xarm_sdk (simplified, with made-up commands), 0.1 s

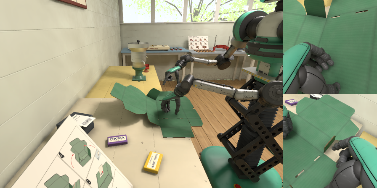R 499 -174 96, 10 37 -92, 93 29 22, 72, tips 16 -12 123, 16 106 124, 6 44 74, -10 40 66, -22 39 60. L 529 59 20, -5 5 -100, -64 77 7, 38, tips 15 -21 124, 21 -74 126, 4 -73 125, -12 -73 122, -27 -75 109. Base. Camera 703 855 470, 0 -92 -40, -100 1 -1
right.set_servo_cartesian([498.6, -173.8, 96.3, 166.8, -18.6, 111.7])
right.set_gripper_position(637)
right.move_thumb(15.6, -12.3, 123.0)
right.move_index(15.5, 105.7, 123.6)
right.move_middle(6.0, 43.7, 74.2)
right.move_ring(-10.3, 40.5, 66.1)
right.move_little(-21.5, 38.6, 60.0)
left.set_servo_cartesian([529.3, 59.3, 19.7, 176.1, -0.2, -140.3])
left.set_gripper_position(335)
left.move_thumb(14.9, -20.8, 124.4)
left.move_index(20.9, -74.5, 125.7)
left.move_middle(3.9, -72.7, 125.5)
left.move_ring(-12.3, -73.1, 121.7)
left.move_little(-27.4, -74.9, 109.0)
base.move(0.0, 0.0, 0.0)

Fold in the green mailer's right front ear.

right.set_servo_cartesian([483.9, -196.4, 72.2, 160.9, -26.1, 112.9])
right.set_gripper_position(638)
right.move_thumb(15.5, -12.4, 122.9)
right.move_index(15.5, 105.6, 123.6)
right.move_middle(5.9, 43.4, 74.7)
right.move_ring(-10.4, 40.5, 65.8)
right.move_little(-21.5, 38.7, 60.8)
left.set_servo_cartesian([526.0, 63.9, 6.1, 174.0, -0.1, -140.2])
left.set_gripper_position(329)
left.move_thumb(15.5, -21.2, 124.3)
left.move_index(20.9, -73.5, 126.8)
left.move_middle(3.9, -72.3, 125.5)
left.move_ring(-12.4, -73.0, 121.7)
left.move_little(-27.4, -74.8, 109.0)
base.move(0.0, -0.1, 0.0)
